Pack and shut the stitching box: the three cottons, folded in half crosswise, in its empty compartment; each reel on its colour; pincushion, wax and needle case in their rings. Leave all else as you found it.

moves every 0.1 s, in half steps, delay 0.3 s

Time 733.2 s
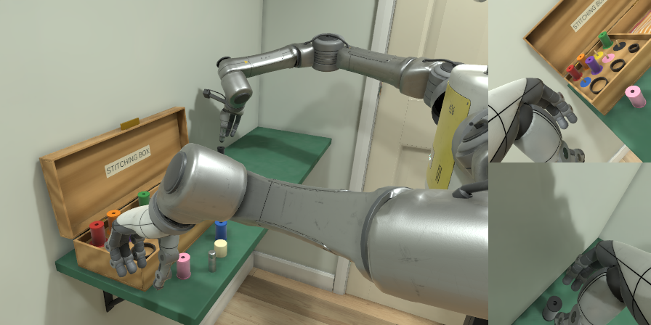C523 R481603546476597510515494599040t514522634i525579635m507579635r488580631e566531548 L462596361490599500579508440038t514476634i525423635m507422635r489421632e548529283

R502534501
R503532500
R503526500
R503520500
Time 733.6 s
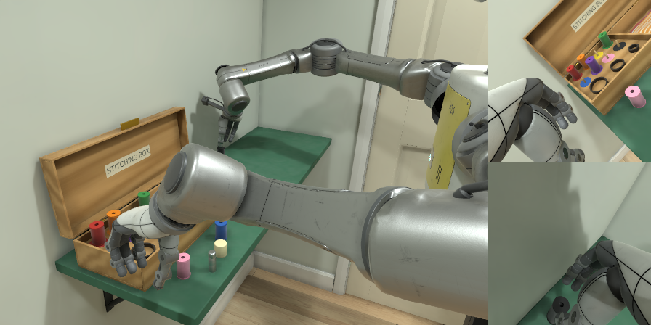C523 R480609548476597510515493599040t514522634i525579635m507579635r488580631e565535548 L462596361490599500579508440038t514476634i525423635m507422635r489421632e548529283

R503514502
R503510502
hold
R503500500
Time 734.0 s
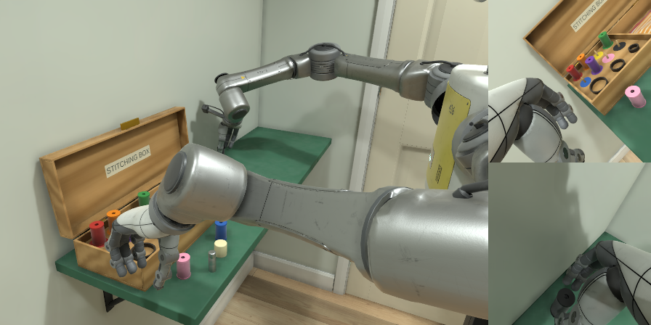C523 R480614548476597510515493599040t514522634i525579635m507579635r488580631e564538547 L462596361490599500579508440038t514476634i525423635m507422635r489421632e548529283

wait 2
Rt500502500i500498500m500499500r500498500
R502500501i500499500m499500500r500497500
Rt500506499i499496499m500499500
Rt500501500i500498500m500498500
Rt500503500i500498500m500499500
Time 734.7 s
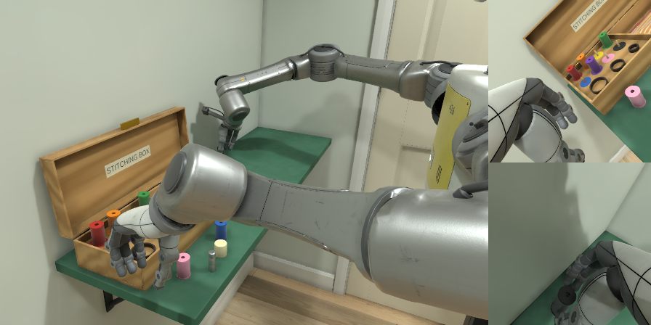C523 R480615548476597510515493599039t514523634i525578635m507578635r488579631e564538547 L462596361490599500579508440038t514476634i525423635m507422635r489421632e548529283

Rt500499500i500501500
Rt500501500i500499500r500498500
Rt500505499i500497500m500498500r500497500
Rt500501500i500498500
Rm500500501
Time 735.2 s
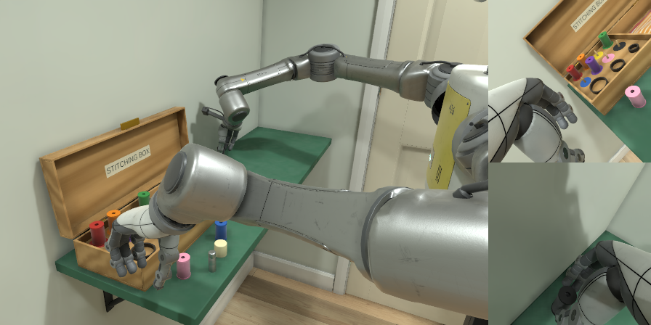C523 R480615548476597510515493599034t515526634i525576635m506577635r489576631e564538547 L462596361490599500579508440038t514476634i525423635m507422635r489421632e548529283

Rt500503500i500498500m500499500
Rt500500501i500499500m500497500
Rt500501500i500499500m500498500
Rt500498500i500501500m500499500
Rt500501500i500499500m500499500r500498500
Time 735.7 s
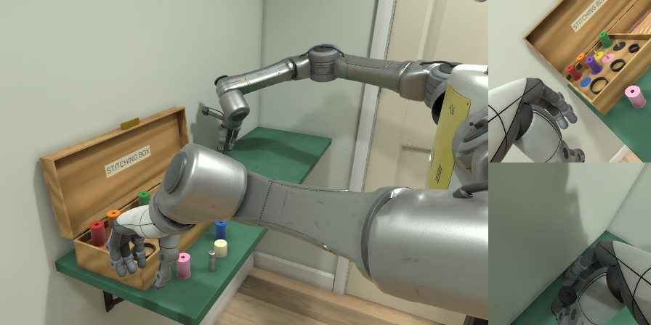C523 R480615548476597510515493599027t515530634i525573635m506575635r489574631e564538547 L462596361490599500579508440038t514476634i525423635m507422635r489421632e548529283

Rt501503500i500496500m500495500r500495500
Rr500495500
Rt501504500i500496500m500495500r500495500
Rt500502500i500499500m500500499r500496500
Rt500506498i499497499m500500499
